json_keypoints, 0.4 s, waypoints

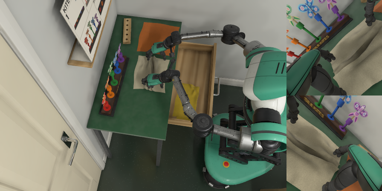R 658 -320 800, 1 0 -100, 100 9 1, 89, tips 16 -4 125, 24 99 126, 6 101 126, -9 40 66, -22 40 59. L 650 -130 800, 2 1 -100, -99 11 -2, 90, tips 15 7 124, 23 -97 125, 6 -99 125, -10 -40 66, -21 -39 60. Base. Camera 542 682 2293, 9 -44 -89, -99 -17 -2
{"right": {"points": [656.1, -319.8, 919.6, 603.5, -324.8, 798.9, 711.8, -314.9, 800.2], "thumb": [15.6, -3.6, 124.8], "index": [23.8, 99.4, 125.7], "middle": [6.4, 100.9, 125.6], "ring": [-9.5, 40.2, 65.7], "little": [-21.6, 39.6, 59.1]}, "left": {"points": [647.8, -130.5, 920.2, 596.0, -123.3, 799.0, 704.8, -135.9, 801.3], "thumb": [14.9, 6.6, 124.0], "index": [23.3, -96.5, 125.4], "middle": [5.9, -99.4, 125.3], "ring": [-9.8, -40.2, 66.3], "little": [-21.3, -39.1, 59.6]}, "base": [0.0, 0.0, 0.000]}

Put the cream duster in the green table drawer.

{"right": {"points": [660.8, -321.4, 918.3, 624.9, -324.8, 797.8, 699.7, -318.0, 798.7], "thumb": [15.1, 14.2, 124.6], "index": [23.8, 80.9, 125.6], "middle": [6.4, 81.7, 125.6], "ring": [-9.5, 40.2, 65.8], "little": [-21.4, 39.7, 59.2]}, "left": {"points": [650.1, -130.9, 919.4, 616.9, -125.9, 798.7, 688.5, -134.2, 800.1], "thumb": [15.0, -14.2, 124.5], "index": [23.2, -76.6, 125.4], "middle": [5.9, -79.8, 125.3], "ring": [-9.9, -40.6, 65.5], "little": [-20.9, -39.1, 59.0]}}
